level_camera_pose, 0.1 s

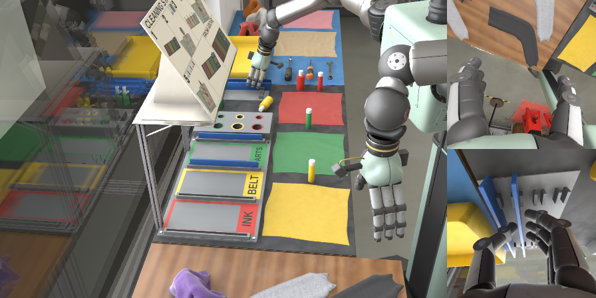R 62 1053 1959, -31 95 4, -16 -1 -99, 14, tips 0 -16 145, 23 14 146, 0 15 147, -23 14 146. L 259 720 779, 0 100 0, -17 0 99, 126, tips 0 76 145, 23 -74 147, 0 -74 147, -23 -74 147. Base. Camera 1097, -4 58 81, 100 7 0
R515763740469595504484499401014t500500500i500500500m500500500r500500500 L565680445500600500483500599126t500500500i500500500m500500500r500500500 B500500500

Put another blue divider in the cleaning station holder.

R515764740469595504485499401014
